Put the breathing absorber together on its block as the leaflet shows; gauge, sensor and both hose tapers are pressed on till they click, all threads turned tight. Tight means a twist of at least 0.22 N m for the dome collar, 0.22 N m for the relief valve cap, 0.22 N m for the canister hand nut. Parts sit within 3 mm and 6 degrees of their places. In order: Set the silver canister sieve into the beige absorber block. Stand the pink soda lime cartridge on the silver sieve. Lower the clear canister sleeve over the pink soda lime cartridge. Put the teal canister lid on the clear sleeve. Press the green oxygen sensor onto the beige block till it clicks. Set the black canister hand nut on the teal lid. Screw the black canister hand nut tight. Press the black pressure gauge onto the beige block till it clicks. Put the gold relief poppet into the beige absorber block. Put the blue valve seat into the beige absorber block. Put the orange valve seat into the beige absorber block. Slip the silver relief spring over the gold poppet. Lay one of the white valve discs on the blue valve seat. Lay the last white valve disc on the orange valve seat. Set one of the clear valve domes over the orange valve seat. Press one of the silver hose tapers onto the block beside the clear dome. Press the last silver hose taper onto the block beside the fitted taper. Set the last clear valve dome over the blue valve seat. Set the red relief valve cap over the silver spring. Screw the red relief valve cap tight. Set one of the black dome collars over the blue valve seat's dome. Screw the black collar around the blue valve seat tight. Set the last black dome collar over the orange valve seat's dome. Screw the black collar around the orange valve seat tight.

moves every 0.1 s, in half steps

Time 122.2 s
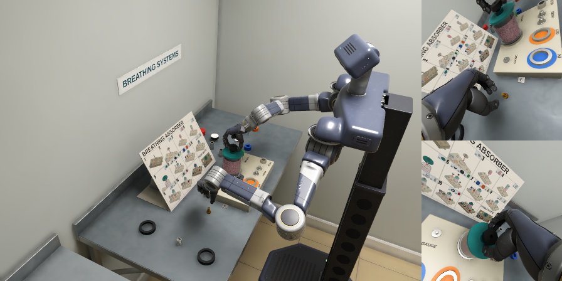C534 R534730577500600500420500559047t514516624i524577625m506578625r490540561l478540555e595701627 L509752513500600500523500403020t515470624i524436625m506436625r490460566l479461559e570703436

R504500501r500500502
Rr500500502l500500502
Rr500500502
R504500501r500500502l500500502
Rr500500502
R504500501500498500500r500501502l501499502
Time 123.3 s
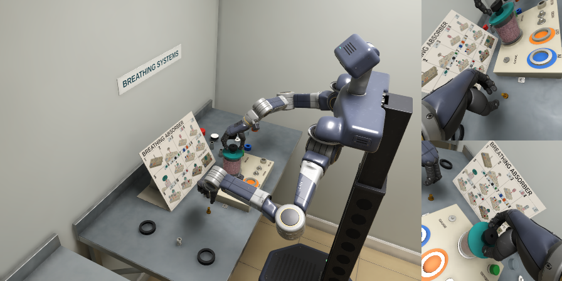C534 R535731577500600501400500499047t515516624i524577625m507578625r491541566l479539560e604700638 L509752513500600500523500403020t515470624i524436625m506436625r490460566l479461559e570703436

R504496501498400501500
R502496501498402501500
R500498500498406501500e510482517
R500498500500408500500
R501498502500406500500
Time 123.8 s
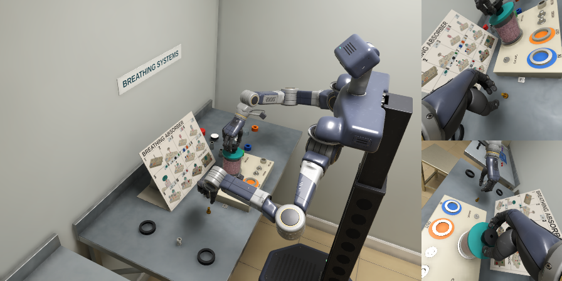C534 R535731577501600501431501427047t515516624i524577625m507578625r491541566l479539560e610697645 L509752513500600500523500403020t515470624i524436625m506436625r490460566l479461559e570703436

R502498501498404501500
R502498501499400502500
R502498501499398502500e435468448
R504500501500400500500i500499500m500499500e431454441
R504498501500408500500t500505500i500495500m500495500
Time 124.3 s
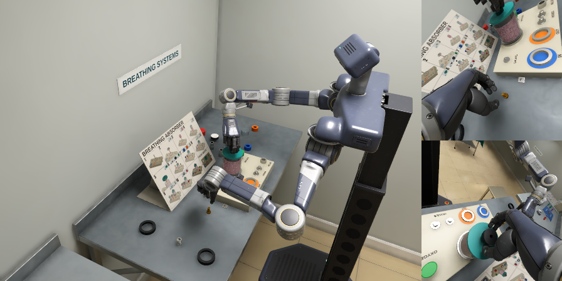C534 R535731577500600500517500401047t515516624i524577625m507578625r491541566l479539560e596692633 L509752513500600500523500403020t515470624i524436625m506436625r490460566l479461559e570703436

R502498501499420502500
R502498501499446502500i500495500m500495500e463470451
R504498501500476500500t500499500i500495500m500495500
Ri500495500m500495500
Ri500501500m500495500
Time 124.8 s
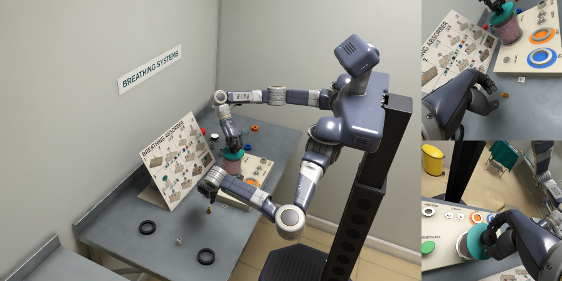C534 R535730577501600499555499417038t515517624i524570626m507570626r491541566l479539560e588686623 L509752513500600500523500403020t515470624i524436625m506436625r490460566l479461559e570703436

R503500503502516501500t501509499i499497499m500498499
R503502505502542501500t502523496i499491498m499492497r499500497l500500498
R503500505500564500500t503531492i498486497m499488495
R503500503500580500500t503525494i499487497m499488496r500500497l501500497e552530561
R504500501500586500500t504527492i498485496m500486495r500500497l501501497
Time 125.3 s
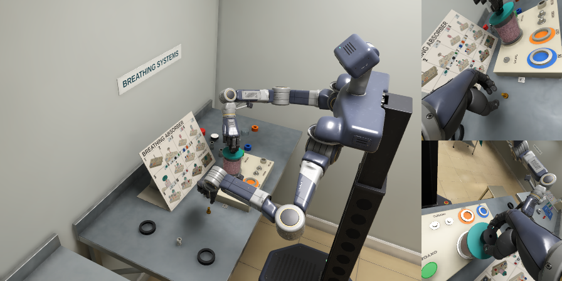C534 R535730577501600500507500400034t514521624i524570625m506570625r490540563l479539557e596691633 L509752513500600500523500403020t515470624i524436625m506436625r490460566l479461559e570703436

R504500501499588502500t504530490i498484495m500485494e560524557
R504500499499582502500t505532490i498483495m500484494r500500497l500500498
R506500500498572499500r500500497l500500498
R504498499498548499500l500500498
R504498499500522500500r500501497l500501498
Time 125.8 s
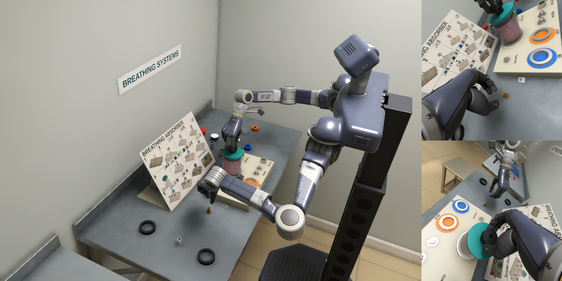C534 R534730578500600500451500413034t514521624i524570625m506570625r490540559l479540554e608695644 L509752513500600500523500403020t515470624i524436625m506436625r490460566l479461559e570704436

hold
hold
R506500500500534500500r500501499l500501499e515492514
R506500500500570500500
R506500500500584500500
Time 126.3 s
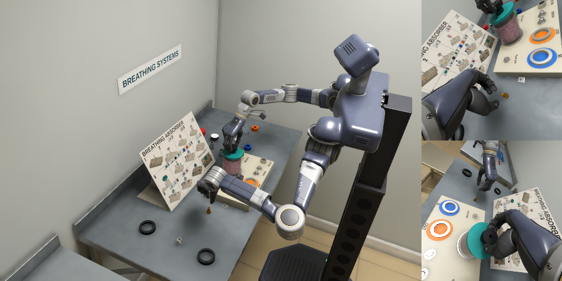C534 R534730578500600500423500436034t513521624i524570625m506570625r490542557l478541552e610694646 L509752513500600500523500403020t515470624i524436625m506436625r490460566l479461559e570703436

R507500498500580500500t506532490r499501499l500501499
R505498497499552502500
hold
hold
hold
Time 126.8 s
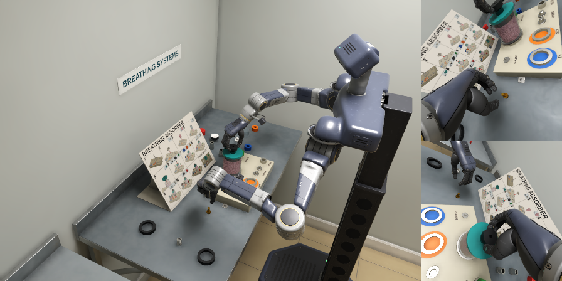C534 R534730578499600500407500462034t514521624i524570625m506570625r490543556l478542551e610693647 L509752513500600500523500403020t515470624i524436625m506436625r490460566l479461559e570703436

R507500498501536498500
R507500498501570498500e469492477
R505500497500584500500
R505500497500580500500
R505500495500552500500t507532489
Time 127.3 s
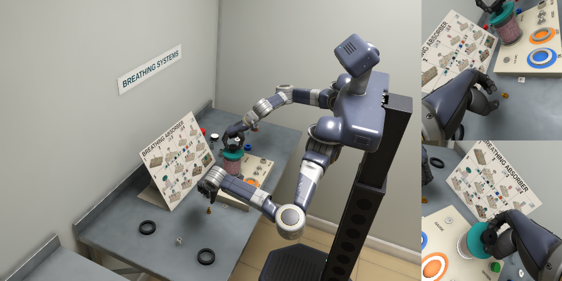C534 R534730578500600500402500522034t514521624i524570625m506570625r490543556l478542551e602692640 L509752513500600500523500403020t515470624i524436625m506436625r490460566l479461559e570703436

Re485494488
hold
hold
R505500497500542500500
R503500497500578500500
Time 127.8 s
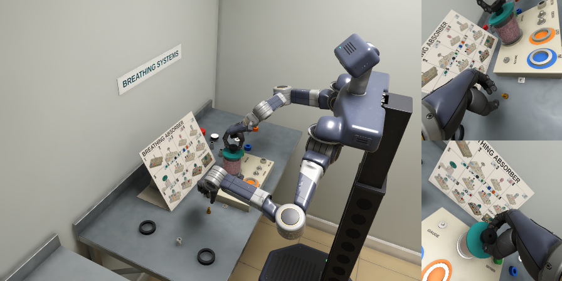C534 R535730578500600500407500537034t517522624i524571625m506570625r490543556l478542551e598692636 L509752513500600500523500403020t515470624i524436625m506436625r490460566l479461559e570703436

R503500495502558501500e461500451
R503500495502522501500t504531490i498482495
hold
hold
R504498501500500500500
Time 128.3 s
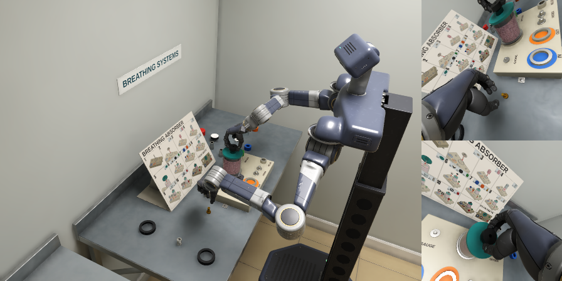C534 R535730578499600501420499560034t516521624i524571625m506570625r490543556l478542551e594692630 L509752513500600500523500403020t515470624i524436625m506436625r490460566l479461559e570703436

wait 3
R504498501
hold
Rt502531490
hold
Rt502530490i497483495m499485494
Rt501515497i499492498m500493498
Rt501500500i501500500m501500500
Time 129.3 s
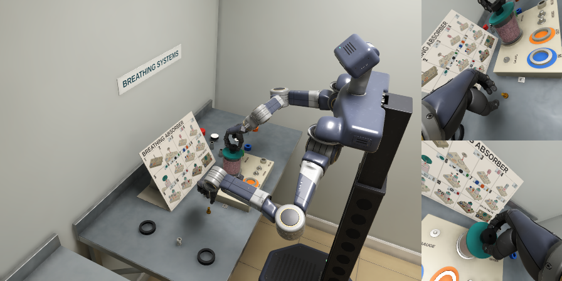C534 R535730578500600501420499560035t516521624i524571625m506570625r490543556l478542551e594692630 L509752513500600500523500403020t515470624i524436625m506436625r490460566l479461559e570703436

Rt500498500i501501500m500501500
Rt500497500i500503500m500502500
Rt500497500i499503500m500503500
Rt499495500i499506500m500506500r500499502l500499502
Rt499497500i500504500r500499504l500499503
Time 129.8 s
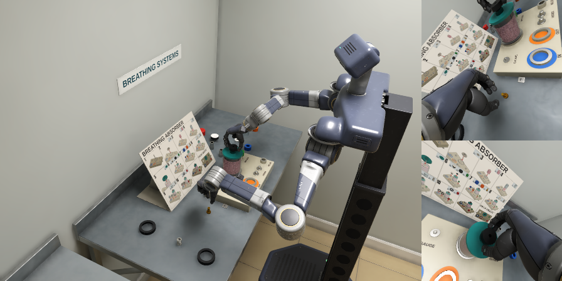C534 R535730578500600501420499560044t517517624i524576625m507575626r490542556l478542551e594692630 L509752513500600500523500403020t515470624i524436625m506436625r490460566l479461559e570703436

Ri500502500r501497505l501498505
Rt499500500r500499506l501499503
Rt499501500l501498504
Rr500501503
Rr500500502l501499503
Rr500500502l500500502
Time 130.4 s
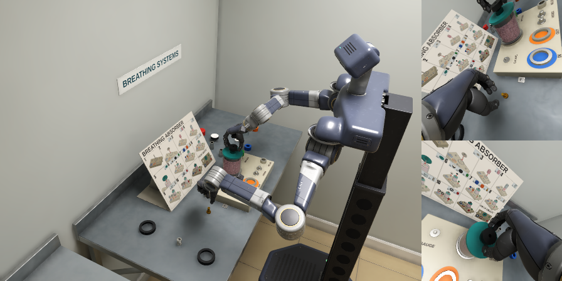C534 R535730578500600501420499560047t515516624i524578625m507578626r490540565l479539559e594692630 L509752513500600500523500403020t515470624i524436625m506436625r490460566l479461559e570703436

hold
hold
R502500499498470499500
R502500494498436499500
R502500499498414499500e552496561
R504498501500402500500
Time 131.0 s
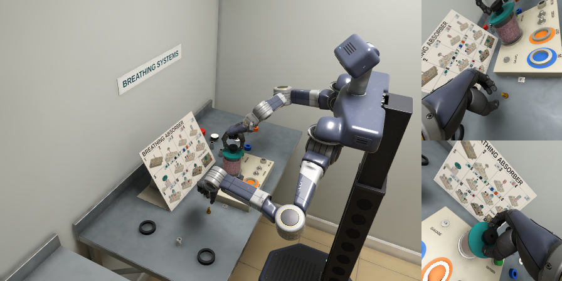C534 R535731577501600500403501524047t515516624i524578625m507578626r490540566l478539559e601692639 L509752513500600500523500403020t515470624i524436625m506436625r490460566l479461559e570703436

R504496501499400502500
R502498501498406501500e545490541
R502498501498410501500
R501496502499412502500
R499498502499412502500
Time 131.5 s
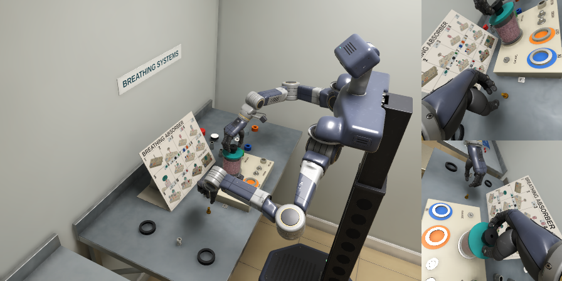C534 R535731577500600501420501441047t515516624i524578625m507578626r490540566l478539559e610691648 L509752513500600500523500403020t515470624i524436625m506436625r490460566l479461559e570703436

R500498500500410500500
R502498501500408500500t500504500i500496500m500495500e464504470
R504498501498414501500t500505500i500495500
R504498499498428501500i500495500m500495500
R504498499500456500500t500504500i500495500m500494500
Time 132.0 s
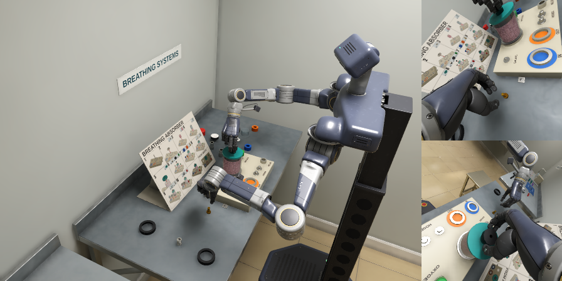C534 R535730578500600500479500402040t515519624i524574625m507574626r490540566l478539559e602692640 L509752513500600500523500403020t515470624i524436625m506436625r490460566l479461559e570703436

R502498501t500499500i500495500
Ri500495500m500499500
R504500501499504502500t499502500i500499500m500498499
R503500503500528500500t500516497i499495498m500493497r500500499l501500499e518496519
R503500503500556500500t502528493i498490497m499487496r500500497l501500497
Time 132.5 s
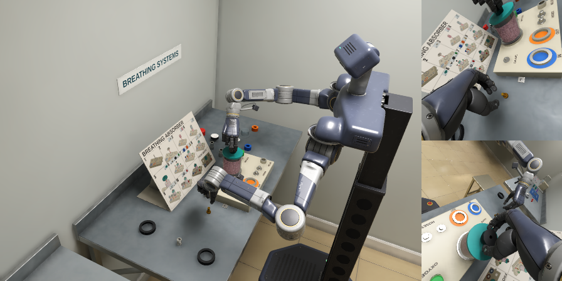C534 R535730577500600500489500401037t515518625i524570626m506571626r490540566l478539559e602691640 L509752513500600500523500403020t515470624i524436625m506436625r490460566l479461559e570703436

R503500503502576501500i498489497
R502498501500586500500m499487496r500500497l501500497
R502498501500582500500t503525493i498487497m500486495r500500497l501501498
R502498501500570500500t504527492i498486496m500485494l501501498e512480516
R504498501498544499500r500500497l500500498
